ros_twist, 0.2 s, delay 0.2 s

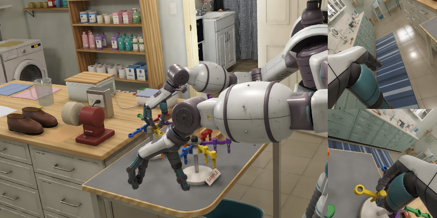R 728 -135 190, 8 -2 -100, 83 55 5, 10, tips 22 40 153, 34 70 154, 9 73 155. L 423 601 335, 0 0 -100, -100 0 0, 119, tips 21 14 152, 30 -130 154, 6 -130 154. Base. Camera 2 1582 952, 35 -87 -35, -94 -33 -9

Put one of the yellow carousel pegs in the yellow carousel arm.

right_twist: {linear: {x: 0.000, y: -0.002, z: -0.001}, angular: {x: 0.00, y: 0.00, z: 0.00}}
right_gripper: {position: 0.000}
right_thumb: {thumb_x: -0.002, thumb_y: -0.005, thumb_z: 0.003}
right_index: {index_x: 0.000, index_y: 0.000, index_z: 0.000}
right_middle: {middle_x: 0.000, middle_y: 0.000, middle_z: 0.000}
left_twist: {linear: {x: 0.000, y: 0.000, z: 0.000}, angular: {x: 0.00, y: 0.00, z: 0.00}}
left_gripper: {position: 0.119}
left_thumb: {thumb_x: 0.000, thumb_y: 0.000, thumb_z: 0.000}
left_index: {index_x: 0.000, index_y: 0.000, index_z: 0.000}
left_middle: {middle_x: 0.000, middle_y: 0.000, middle_z: 0.000}
cmd_vel: {linear: {x: 0.000, y: 0.000}, angular: {z: 0.00}}
